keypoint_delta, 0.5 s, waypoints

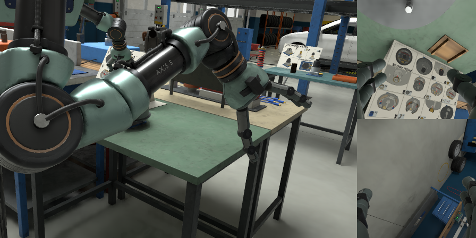R 210 199 604, 69 71 13, 64 -69 35, 126, tips 0 -75 145, 12 74 146, -12 74 147. L -229 288 1495, 6 85 52, -100 1 9, 90, tips 0 54 145, 12 -52 146, -12 -53 147. Base. Camera 490, 3 31 95, 100 -8 0

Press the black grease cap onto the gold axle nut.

R500500500500500500501500500t500500500i500501500m500500500 L500501499495499500503499499t500500500i500500500m500499500 B500500500
